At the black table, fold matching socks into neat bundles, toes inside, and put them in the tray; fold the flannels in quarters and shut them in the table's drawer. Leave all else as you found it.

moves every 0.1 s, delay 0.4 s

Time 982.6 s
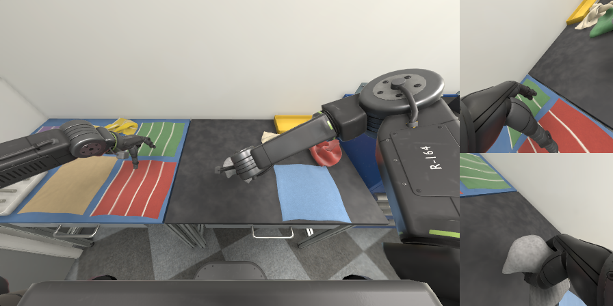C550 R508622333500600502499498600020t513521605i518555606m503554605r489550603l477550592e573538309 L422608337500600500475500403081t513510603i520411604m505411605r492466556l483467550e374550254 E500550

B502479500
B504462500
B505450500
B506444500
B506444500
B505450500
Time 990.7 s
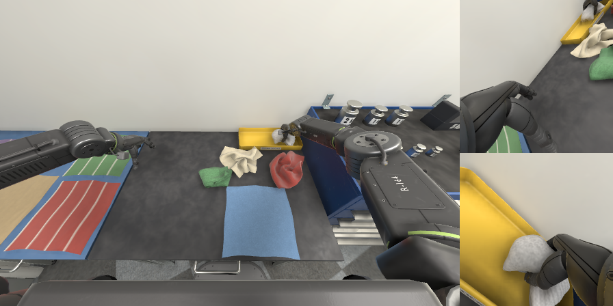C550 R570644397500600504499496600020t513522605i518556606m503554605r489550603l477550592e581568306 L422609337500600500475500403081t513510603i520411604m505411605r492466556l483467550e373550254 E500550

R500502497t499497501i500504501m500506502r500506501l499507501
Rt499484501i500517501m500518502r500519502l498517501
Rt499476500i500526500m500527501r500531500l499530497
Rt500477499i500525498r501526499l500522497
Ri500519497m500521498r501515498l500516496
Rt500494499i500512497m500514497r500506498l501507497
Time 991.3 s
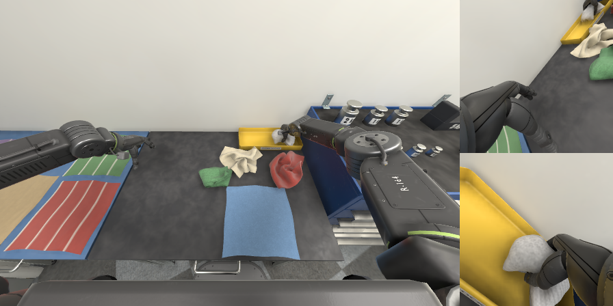C550 R570644397500600505499495600030t513517606i518560607m503559606r489557604l476557593e582568306 L422609337500600500475500403081t513510603i520411604m505411605r492466556l483467550e374550254 E500550

Ri500507498m500511498
L501499499
Rt500501500i500498500m500501500r500499500l501500500
Rt500506501i500493502m500495501r500496500l500498501
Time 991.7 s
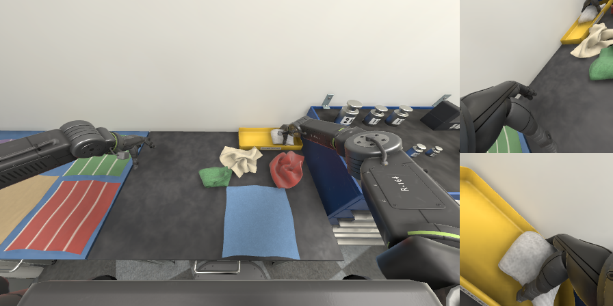C550 R570644397500600505499495600079t513495605i518587604m503586605r490582603l476582589e582568305 L422609337500600500475500403081t513510603i520411604m505411605r492466556l483467550e373550254 E500550

Rt500512502i500489503m500492502
Rt501514502i500489503m500492502r500497500
Rt500508501i500493502r500498500l500499501
Rt500501500i500497500m500498500
Rt500496499i500500499
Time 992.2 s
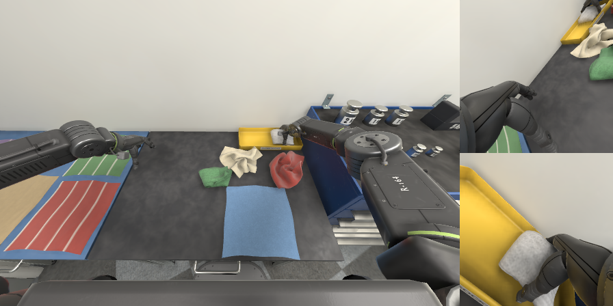C550 R570644397500600505499495600073t512500605i518585605m503586605r489581602l477581589e582568305 L422609337500600500475500403081t513510603i520411604m505411605r492466556l483467550e373550254 E500550

Rt500494499
Rt500495499r500498500l500499501
Rm500499500
Rt500498499l500498501
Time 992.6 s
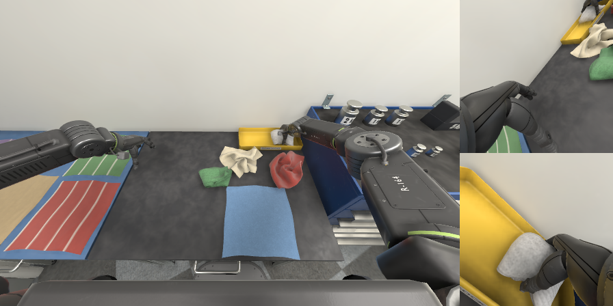C550 R570644397500600505499495600063t513506606i517580606m503582605r489579602l477580590e582568305 L422609337500600500475500403081t513510603i520411604m505411605r492466556l483467550e373550254 E500550

Rr500499500
Rr500499500
Rm500498500r500498500l500499500
Ri500499500
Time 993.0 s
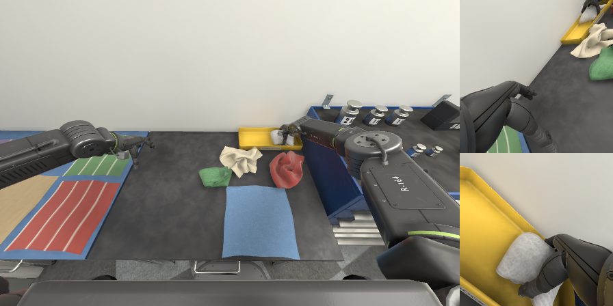C550 R570644397500600505499495600068t513501605i517581605m503582605r489577602l477577591e582568305 L422609337500600500475500403081t513510603i520411604m505411605r492466556l483467550e373550254 E500550

R501496498
R501490497r500499500
R501483496i500499500
R500476495m500499500r500499500
R500472495i500499500m500499500l500499501
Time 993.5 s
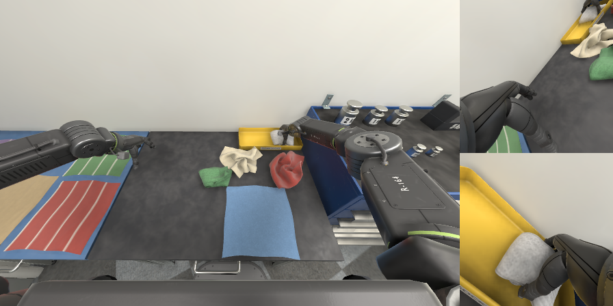C550 R570644397500600505499495600068t513501605i517580605m503582605r489576602l477576591e582568305 L422609337500600500475500403081t513510603i520411604m505411605r492466556l483467550e373550254 E500550

R500470495499500501500
R500471495t500501500
R500474495t500495500i500504500m500504500r500509500l500508497
R500480496l500507497
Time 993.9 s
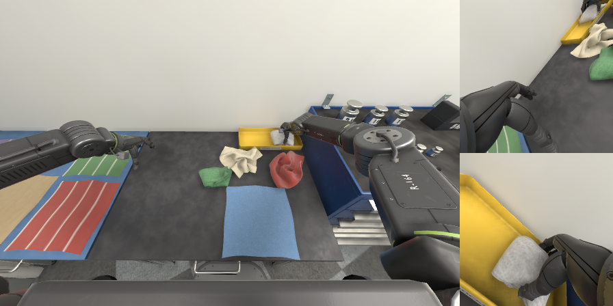C550 R570638396500600505499495600067t513501605i517579605m503580605r489575602l477576591e586563305 L422609337500600500475500403081t513510603i520411604m505411605r492466556l483467550e373550254 E500550

Rt500495500m500503500
Rl499503498
hold
hold
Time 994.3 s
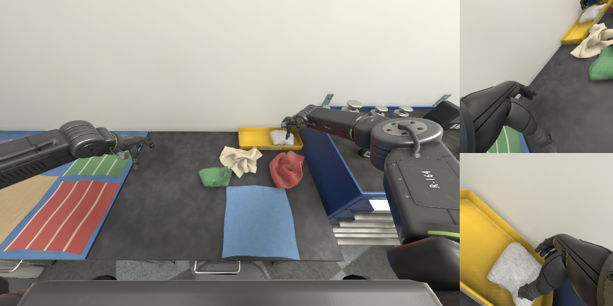C550 R570630395500600504499496600073t512497605i518582605m503583605r489581602l477580590e589557303 L422609337500600500475500403081t513510603i520411604m505411605r492466556l483467550e373550254 E500550

R495494493t500503500i500498500m500497500r500498500l499501500
R488489487t500504501m500498501
R482484482499500500500t500509501i500495501m500497500
R478482479t500501500i500499500m500499500
R475481478t500505501i500497501m500498500e504479498
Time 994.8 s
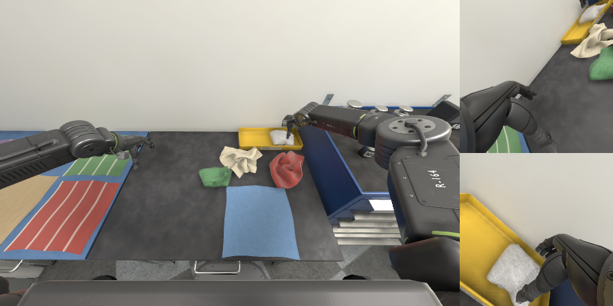C550 R569628395500600504499496600076t512495605i518583605m503583605r489583602l477581589e590556303 L422609337500600500475500403081t513510603i520411604m505411605r492466556l483467550e373550254 E500550

R473483476499500500500t500496499i500501500m500501500e503480498
R470487475e502485498
R467492474i500502499m500501500e500489499
R464496473499499500500
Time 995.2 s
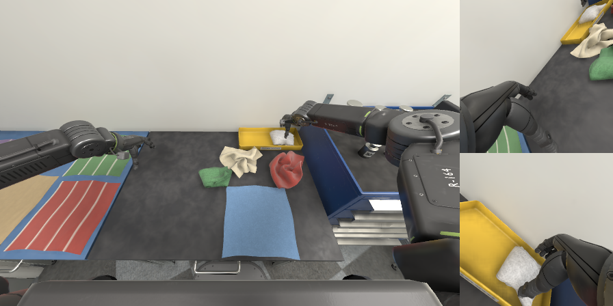C550 R564624390500600503499497600066t513501605i517579606m503580605r489582602l476582589e593550302 L422609337500600500475500403081t513510603i520411604m505411605r492466556l483467550e373550254 E500550

R461498472
R458499472
R454500471499499500500
R452500471
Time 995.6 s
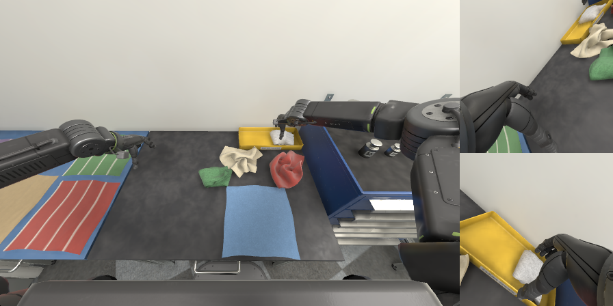C550 R552619381500600503499497600070t512498605i517581605m503581605r489582602l476582589e594545301 L422608337500600500475500403081t513510603i520411604m505411605r492466556l483467550e373550254 E500550

R450500471499498500500
R449500471
R449500471500498501500
R449501471
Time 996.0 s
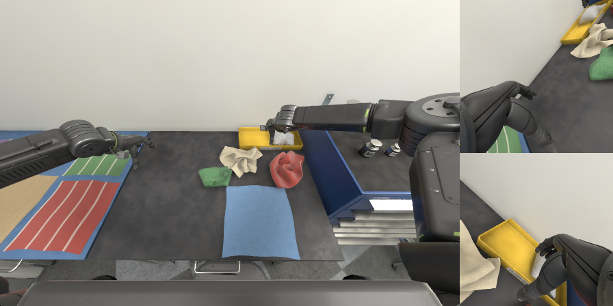C550 R540619373500600502499498600071t512498605i517581605m503581605r489582602l476582589e591544303 L422608337500600500475500403081t513510603i520411604m505411605r492466556l483467550e373550254 E500550

R449501471500498501500
R451501471
R452501472
R455501472500499500500e467501510
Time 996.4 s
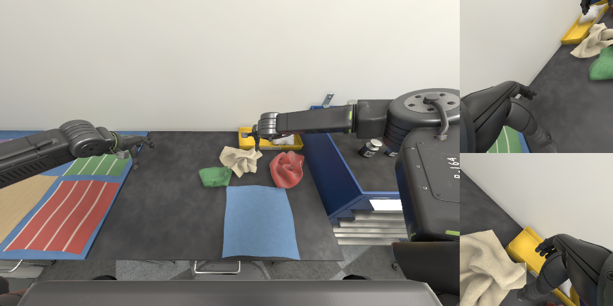C550 R523619364500600502497498600071t512498605i517581605m503581605r489582602l476582589e584544306 L422608337500600500475500403081t513510603i520411604m505411605r492466556l483467550e374550254 E500550

R457501472e466501509
R461502473500498500500e469501507
R464504474
R468509475
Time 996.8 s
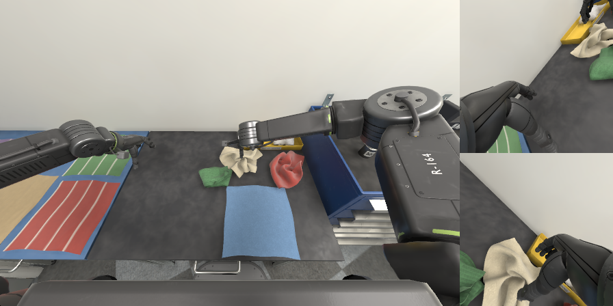C550 R507620355500600502496498600071t512498605i517581605m503581605r489582602l476582589e574545310 L422608337500600500475500403081t513510603i520411604m505411605r492466556l483467550e374550254 E500550

R471513476500499500500
R474518478
R476520479500499500500
R479520481
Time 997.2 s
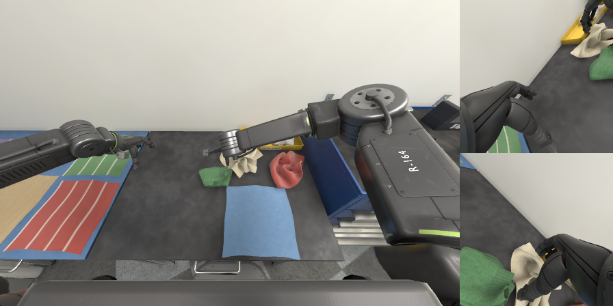C550 R494621347500600502494498600071t512498605i517581605m503581605r489582602l476582589e564546312 L422608337500600500475500403081t513510603i520411604m505411605r492466556l483467550e374550254 E500550

R482518483
R488512488
hold
R499502497
